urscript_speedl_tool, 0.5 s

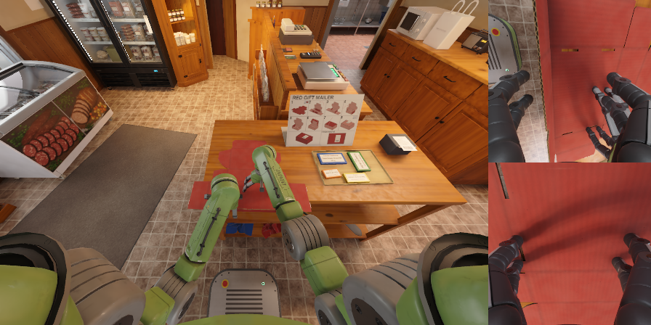R 78 730 415, -1 100 1, -100 -1 1, 126, tips 19 -68 146, 18 77 144, -18 69 146, -18 -76 145. L -53 664 310, 1 95 30, 2 -30 95, 100, tips 18 56 147, 18 -60 147, -18 -60 146, -18 55 147. Base. Head 0 52. Camera 1605, 0 78 62, 100 0 0

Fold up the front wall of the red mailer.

speedl(in_tool([0.016, 0.010, -0.061, 0.00, 0.00, -0.43]), a=5) # right
rq_move(12) # right
set_thumb([0.000, 0.002, 0.001]) # right
set_index([0.000, -0.012, 0.003]) # right
set_middle([0.000, 0.000, 0.000]) # right
set_ring([0.000, 0.026, 0.007]) # right
speedl(in_tool([0.024, -0.082, -0.081, -0.02, 0.01, -0.41]), a=5) # left
rq_move(0) # left
set_thumb([0.000, 0.021, -0.001]) # left
set_index([0.000, -0.010, 0.001]) # left
set_middle([0.000, -0.004, 0.003]) # left
set_ring([0.000, 0.020, -0.001]) # left
set_base([0.001, 0.000, 0.000])
set_head([0.00, 0.00])
